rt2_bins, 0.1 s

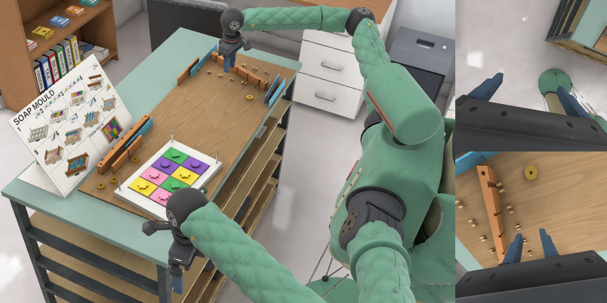R 707 -531 105, 0 0 -100, 21 98 0, 34. L 466 508 263, 0 0 -100, 0 -100 0, 110. Base. Camera 202 1159 1289, 20 -70 -68, -95 -32 5

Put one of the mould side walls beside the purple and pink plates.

0 126 109 128 128 128 116 175 128 128 128 128 128 128 0 128 128 128
